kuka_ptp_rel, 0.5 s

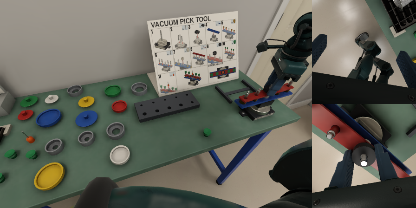R joints 32 87 -25 94 -92 97 129, 377 -533 113, 0 0 -100, 82 -57 0, 33. L joints 89 107 -63 119 -77 112 -120, 252 479 217, 1 1 -100, 70 -71 0, 110. Torso joints 403. Base. Head -18 45. Camera 107 -25 453, 67 -22 -71, -31 -95 0

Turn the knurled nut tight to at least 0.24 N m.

R: PTP_REL {A1 -0.12, A2 -0.02, A3 0.13, A4 0.02, A5 -0.03, A6 0.04, A7 22.57}
R: GRIP(0.7)
